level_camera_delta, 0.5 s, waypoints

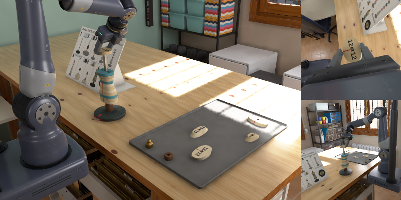R -197 348 1227, -46 77 45, 70 0 72, 57. Base. Camera 647, -1 43 90, 100 3 0

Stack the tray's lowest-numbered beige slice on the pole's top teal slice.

R500509500500500500498 B500500500
